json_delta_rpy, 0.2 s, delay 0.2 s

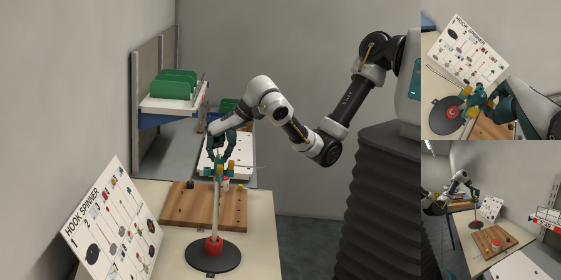R 477 -341 283, -2 -3 -100, 78 -63 1, 4, tips 15 34 124, 15 62 125, 6 45 63, -10 43 56, -22 42 51. Base. Camera 1223 509 764, -60 -72 -35, -78 62 6

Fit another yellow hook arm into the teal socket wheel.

{"arm": {"position": {"x": -11.6, "y": -3.8, "z": 17.1}, "rotation": {"roll": 0.3, "pitch": -1.4, "yaw": -2.5}, "grip": 0.16, "thumb": {"thumb_x": -0.1, "thumb_y": -2.4, "thumb_z": 0.0}, "index": {"index_x": -0.5, "index_y": 1.5, "index_z": 0.0}, "middle": {"middle_x": 0.0, "middle_y": -0.5, "middle_z": 4.4}, "ring": {"ring_x": 0.3, "ring_y": -1.1, "ring_z": 4.0}, "little": {"little_x": -0.6, "little_y": -0.3, "little_z": 3.3}}}
